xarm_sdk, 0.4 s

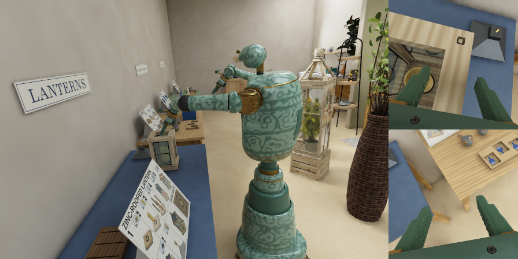R 508 -359 402, 64 11 -76, 17 -99 0, 66. L 671 171 232, 51 29 -81, 50 -87 0, 65. Base. Camera -246 1218 689, 50 -80 -33, -86 -50 -10
right.set_servo_cartesian([507.8, -358.9, 402.2, -179.6, -40.5, 9.6])
right.set_gripper_position(511)
left.set_servo_cartesian([670.7, 170.6, 231.7, 180.0, -35.8, 30.0])
left.set_gripper_position(505)
base.move(0.0, 0.0, 0.0)

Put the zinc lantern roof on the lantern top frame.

right.set_servo_cartesian([507.7, -358.9, 402.2, -179.6, -40.5, 9.6])
left.set_servo_cartesian([662.9, 179.2, 276.0, 180.1, -35.8, 28.3])
base.move(-0.1, -0.2, 0.0)
